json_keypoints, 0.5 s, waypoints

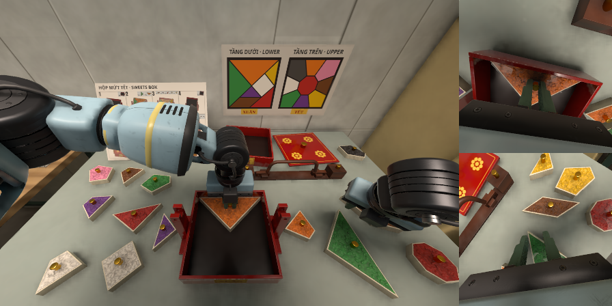R 418 -332 82, 34 -27 -90, -64 -77 0, 30. L 456 -1 44, 0 0 -100, 1 -100 0, 13. Base. Head 0 41. Camera 219 0 451, 75 0 -66, 0 -100 0
{"right": {"points": [377.5, -298.6, 190.4, 434.1, -312.2, 82.5, 402.0, -351.1, 82.4]}, "left": {"points": [456.0, -1.1, 164.4, 455.7, -17.8, 44.4, 455.3, 15.0, 44.4]}, "base": [0.0, 0.0, 0.000], "head": [0.001, 0.724]}

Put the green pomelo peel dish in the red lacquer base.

{"right": {"points": [377.4, -298.7, 197.4, 434.0, -312.2, 89.5, 402.0, -351.1, 89.4]}, "left": {"points": [455.1, -2.2, 170.5, 455.9, -25.3, 50.3, 455.3, 22.5, 50.6]}, "base": [-0.2, 0.1, 0.000]}
